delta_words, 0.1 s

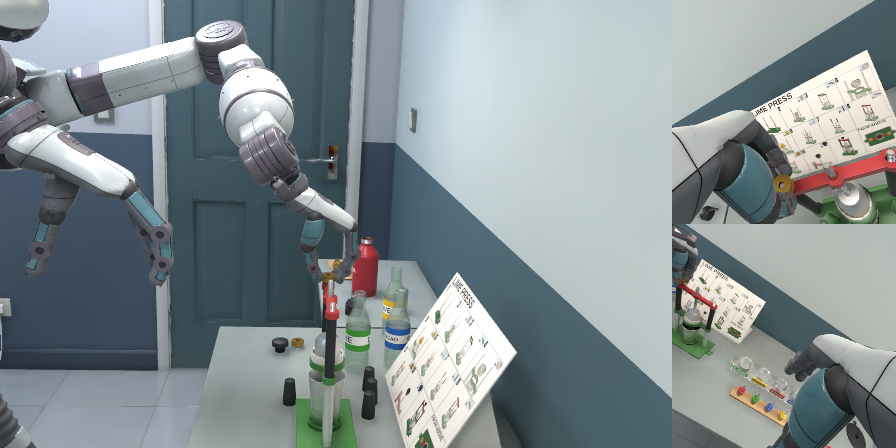R -270 257 761, 0 100 0, 100 0 6, 119, tips 21 -14 152, 30 130 154, 6 130 155. L 4 410 1219, 0 100 1, -95 0 -30, 20, tips 20 -37 153, 30 -77 154, 5 -79 154. Base. Camera 702, 1 25 97, 100 -4 0

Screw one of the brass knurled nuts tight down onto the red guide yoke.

R right 0 tipaway 0 L left 1 near 1 tipnear 1 cw 27 close 15t502488497i500508498m500503499 B500500500
